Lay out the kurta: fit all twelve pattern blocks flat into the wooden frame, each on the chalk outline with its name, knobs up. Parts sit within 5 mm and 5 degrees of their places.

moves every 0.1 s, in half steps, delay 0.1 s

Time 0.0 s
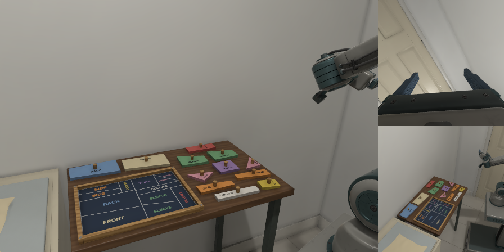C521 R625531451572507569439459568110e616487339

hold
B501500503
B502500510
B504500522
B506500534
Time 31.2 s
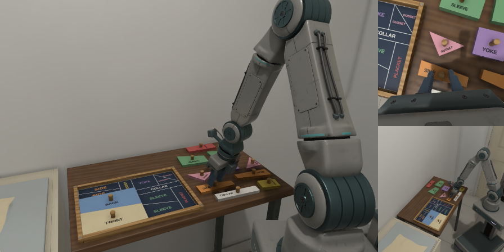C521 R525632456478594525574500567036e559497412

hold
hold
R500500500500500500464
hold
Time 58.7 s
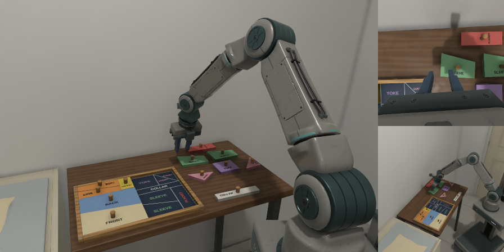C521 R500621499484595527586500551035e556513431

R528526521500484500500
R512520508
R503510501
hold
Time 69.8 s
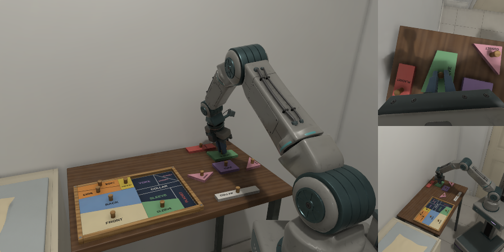C521 R539633518527594520562499421013e538526436

R499466498
R498446494500494500500
R491438489500486500500
R477442475500468500500
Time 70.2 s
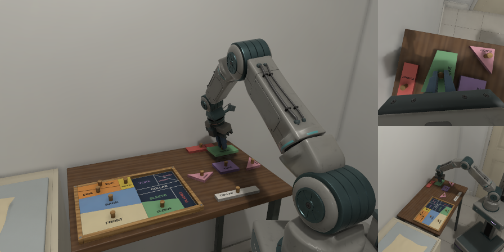C521 R538623517526594522566499425013e540520432

R463456461500450500500
R450476447500432500500e527442455
R443492439500422500500e533448459
R439500434500418500500e533456463
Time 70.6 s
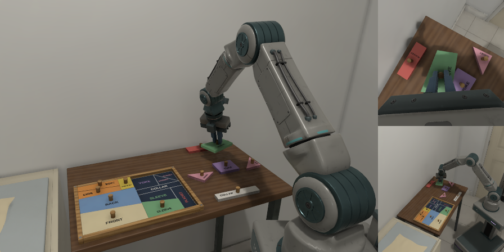C521 R531618508516594530589499454013e543511425

R436500433500416500500e535464469
R437500430500416500500e542470476
R439500430500418500500e548476485
R439500430500418500500
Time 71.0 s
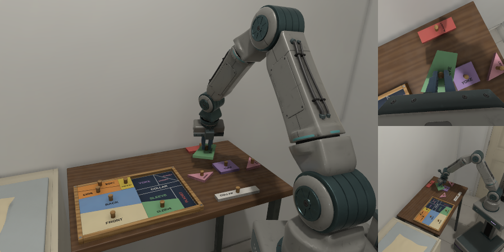C521 R516618492494594534598500520013e553502418

R437500430500416500500
R438500428500416500500
R440500427500416500500
R441502424497416499500
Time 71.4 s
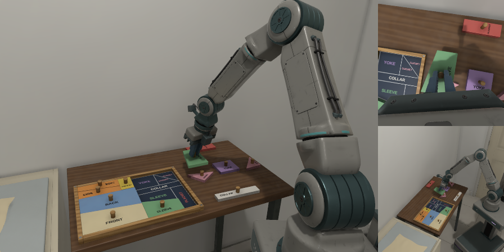C521 R505618479477594526574499567013e560501418

R442502426497416499500
R442502426498416501500
R441502424500416500500e541542548
R443500424500416500500e529548551
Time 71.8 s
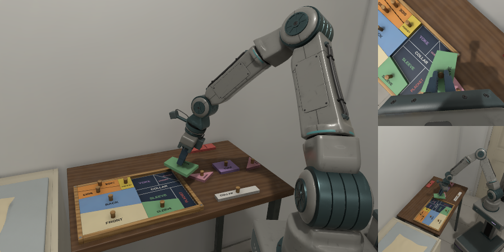C521 R493618463467594508523500597013e570505424

R446500425498416501500
R448502424498418501500
R450504430500422500500
R459510441499436498500
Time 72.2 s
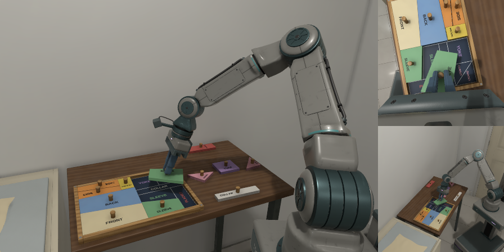C521 R482618447468594487464500593013e574515435

R470518458499454498500
R484528476500474500500
R494534490500488500500
R500532496
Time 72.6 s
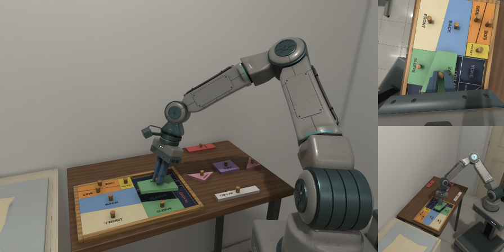C521 R477622440474594479438501579013e568523441

R500524500
R500512500
hold
hold
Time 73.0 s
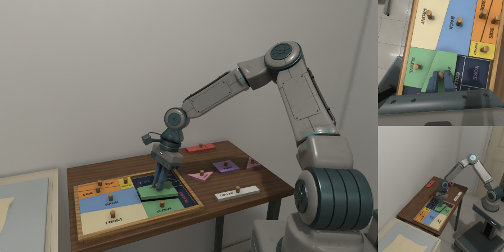C521 R477626440474594478438501578013e567525442

R502500499
R503504501
R501508502
R501510502
R500510500
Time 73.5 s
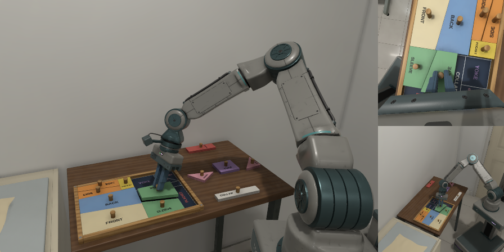C521 R477627440474594478438501578013e567526443

R499510496
R497510493e497506503
R497508493e500506504
R499506496
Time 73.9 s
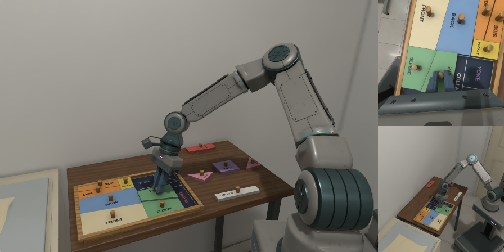C521 R477630439474594478438501578013e566527443

R499506498
R499506498
R499504498
hold
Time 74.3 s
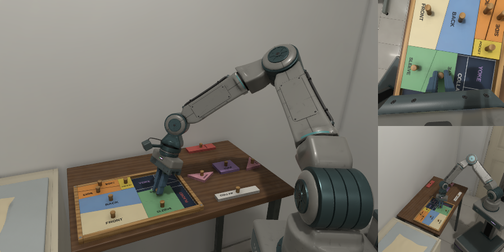C521 R477631439474594478438501578013e566528444

hold
R500500500
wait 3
R499500498500500500511
hold
hold
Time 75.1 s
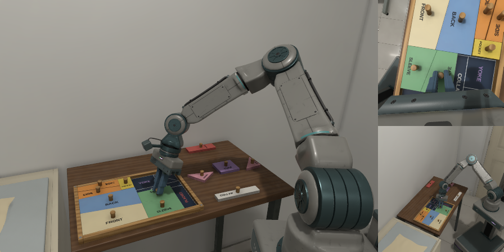C521 R477631439474594478438501578024e565528444

hold
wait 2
R500488500
R500476500
R503462507501504502500
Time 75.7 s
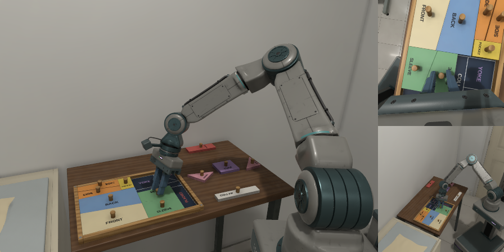C521 R477628439474594478438501578024e566526443

R507454519500510500511
R519456548500520500500
R531468576499530503500
R542482604499540503500
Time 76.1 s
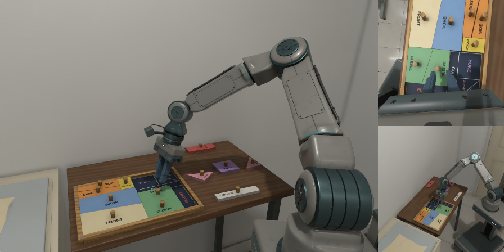C521 R479621446471594481446500584024e570523441

R548492619499548503500e542506502
R550500624499550503500
R552502624499550503500
R550500624499550503500
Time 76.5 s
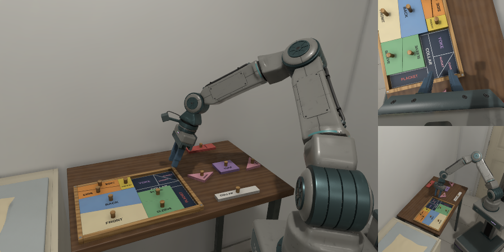C521 R489619470465593491477501597035e579523441

R551498626501552502500
R553500625501552502500
R553500625501550504500e507522512
R552500624501550504500e502526516
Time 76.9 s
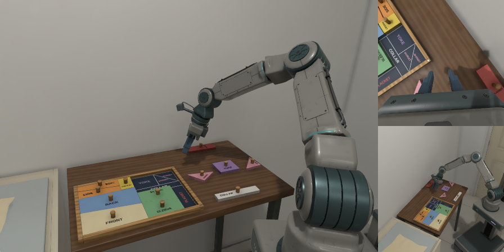C521 R499619496462593504514501599035e581525442

R553500625501550502500e494528517
R551504620503548501500
R548514614503546501500
R539522592503538501500
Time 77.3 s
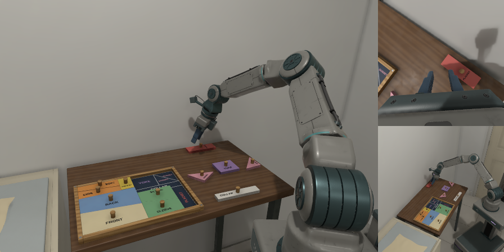C521 R510620522465592518547501588035e580532446

R528528564503526501500
R513526533503514501500
R504520511
R498510501
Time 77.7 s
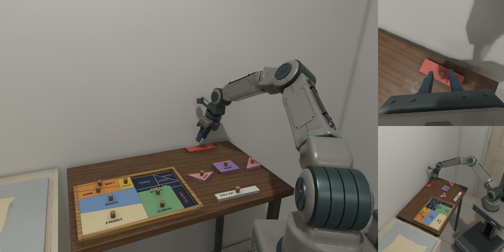C521 R515626534467591524561501579035e577539450

hold
hold
hold
R500512500
R500522500
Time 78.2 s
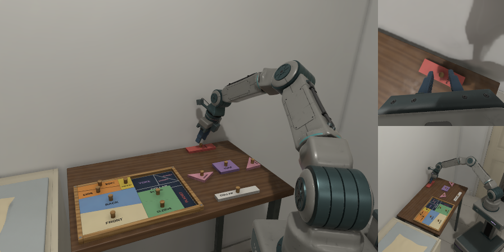C521 R514626534468591524561501579035e576540450

R500528500
R500524500
R502516499
R500510500
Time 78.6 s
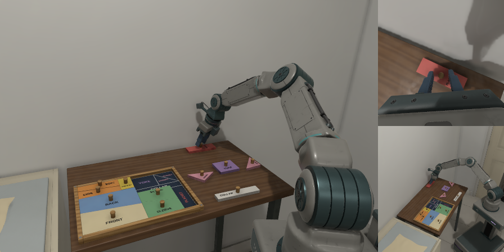C521 R514632534468591524561501579035e576542451

hold
hold
R500500500500500500464
hold
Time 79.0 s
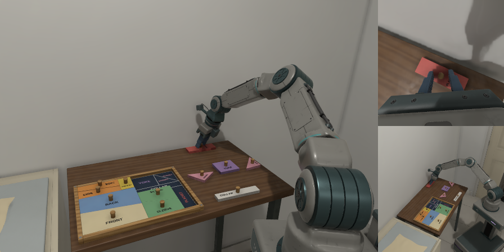C521 R514632534468591524561501579033e576542451

hold
hold
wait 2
R500484500
R499468498500502500500
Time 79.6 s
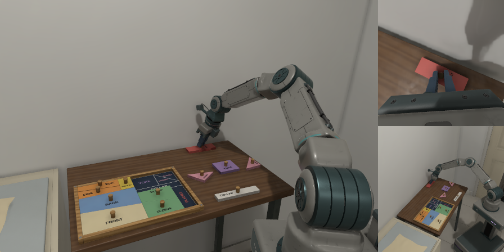C521 R514632534468591524561501579013e576542451

R498448490500506500500
R495440476500510500500
R488442449500524500500e492420458
R482456417500540500500
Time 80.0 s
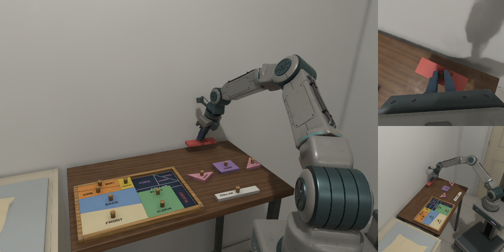C521 R513621529470591527568501573013e575531446

R476478387500554500500
R476492372500562500500
R475498370500562500500
R478498375498560501500
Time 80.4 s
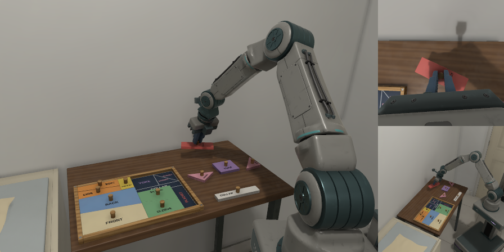C521 R510618507482591537590500544013e563512432

R478500377497560499500e403450403
R480500375497562499500e416464404
R477500369499564498500e420472403
R476502361500566500500e430478406
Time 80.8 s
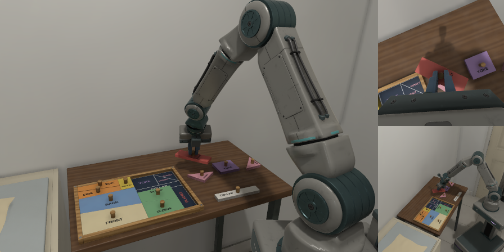C521 R505618478501591540600500497013e538499405

R475502359500568500500
R476502361497568499500
R478506375497560499500
R482516402497546499500
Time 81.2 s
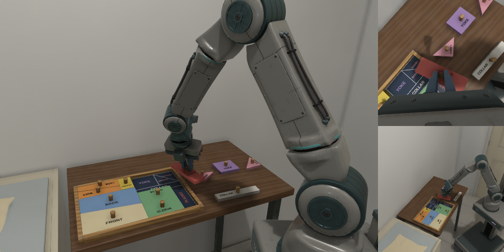C521 R501617453518591537590500457013e530496392

R489526435499530498500
R494534470499514498500
R498536490
R499530498498502501500
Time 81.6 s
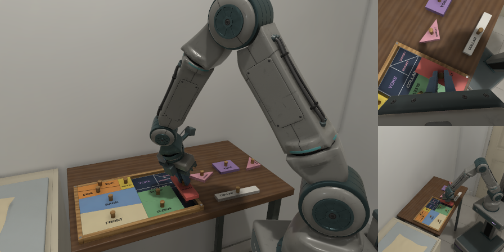C521 R500624441525591533581499441013e522499387

R497518499
hold
R500502500
hold
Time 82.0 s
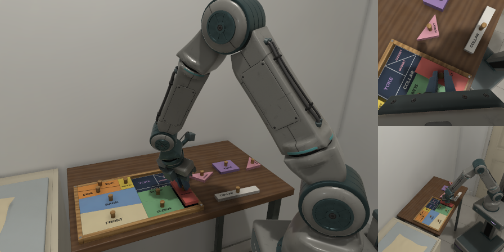C521 R500626441525591532580499440013e521500388

hold
R500502500
R501506502
R501510502e499504509
R500510500
R500510500
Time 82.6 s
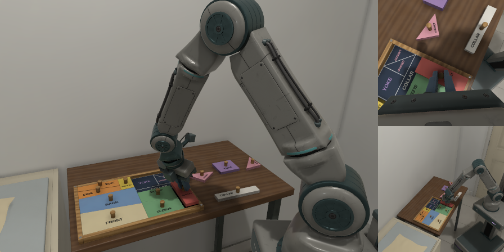C521 R500628441525591532580499440013e520501389

R501510497
R501510497
R501508497
R501506497
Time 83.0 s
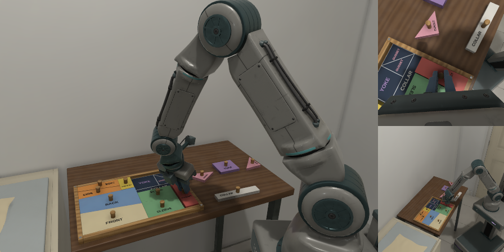C521 R500630441525591532580499440013e519502389

R501506497
hold
R501502497
hold
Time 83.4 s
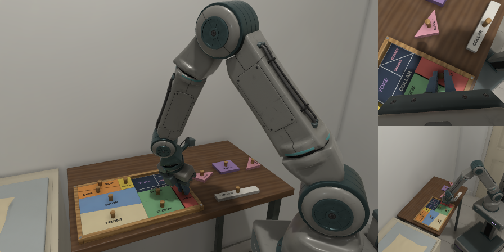C521 R500631441525591532580499440013e518503389

hold
R500500500
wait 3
R500500500500500500511
hold
hold
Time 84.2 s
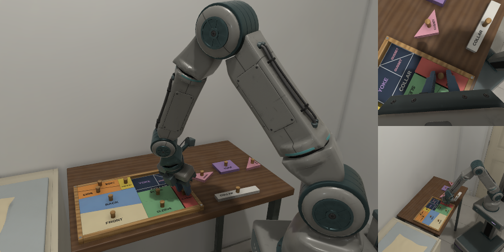C521 R500631441525591532580499440024e518503389

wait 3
R502488499
R504476499500498500500
R508460499500494500500
R516452502498488501511
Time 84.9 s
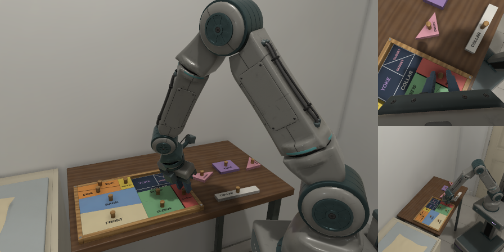C521 R500626441525591533581499442024e522500388

R537454507494472502500
R561466512493456503500
R581482515491440504500
R590494513491432504500
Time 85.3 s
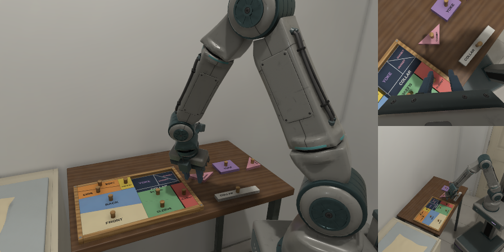C521 R511619443513593533595499468035e537492387

R587500512490434502500
R579502509489442500500
R571502510491448499500
R567506510493452499500e562494520
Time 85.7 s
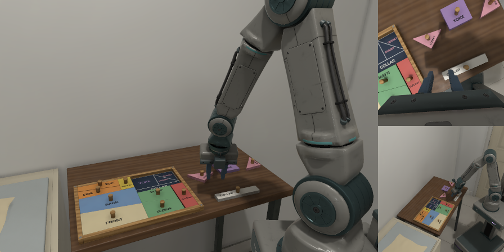C521 R526620445499596529600499506035e550488389

R564508509493454499500e557498524
R559512506492456497500e559502528
R554520506494460496500
R547526505495466498500
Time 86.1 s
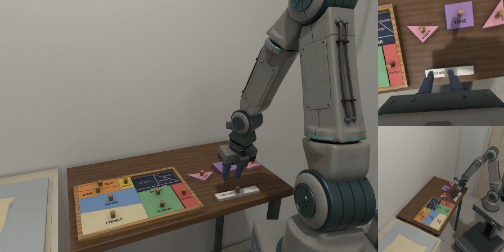C521 R540622447491597522591500541035e565488396

R529526503497480499500
R514520503497492499500
R502510499499498498500
R500502500
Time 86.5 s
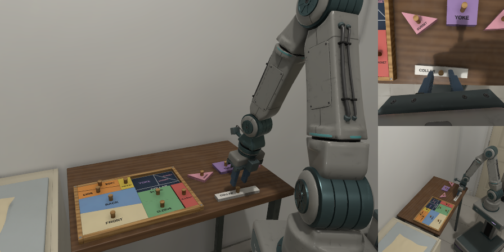C521 R543626447489598519587500549035e569490401

hold
hold
R500512500
R499524498
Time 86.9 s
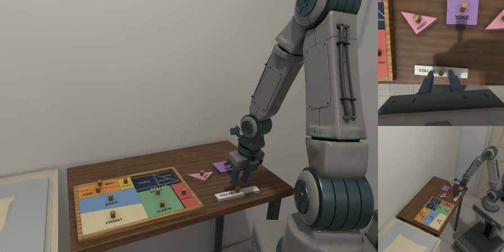C521 R544627447489598519587500549035e568491402

R499530498
R500524500
R502516499
R500510500
